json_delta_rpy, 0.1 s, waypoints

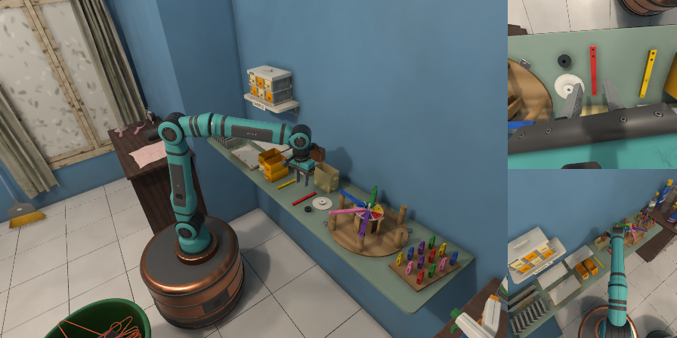R 688 -14 962, 0 -1 -100, -79 61 -1, 35. Base. Camera 754 -1035 1718, -22 81 -55, 98 19 -11

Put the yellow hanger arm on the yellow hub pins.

{"arm": {"position": {"x": -72.0, "y": 69.3, "z": -25.0}, "rotation": {"roll": 0.3, "pitch": 0.3, "yaw": -7.5}, "grip": 0.37}}
